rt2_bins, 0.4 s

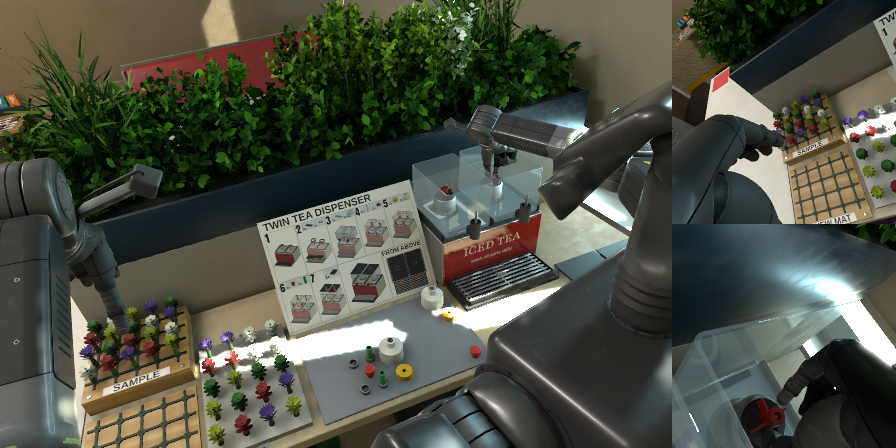R 615 -473 1034, 2 -4 -100, 34 -94 5, 13, tips 15 27 124, 15 67 126, 6 44 74, -10 40 66, -22 39 60. L 378 463 1313, 0 0 -100, -100 0 0, 96, tips 15 12 123, 21 -106 124, 4 -106 125, -13 -107 122, -28 -104 102. Base. Camera -143 393 1670, 74 -36 -56, -51 -85 -13

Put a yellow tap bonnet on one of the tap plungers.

0 123 130 153 128 128 128 198 128 121 128 128 134 127 128 128 128 128 128 128 128 128 128 128 128 128 128 128 128 0 128 128 128 128 128 128 128 128 128 128 128 128 128 128 128 128 128 128
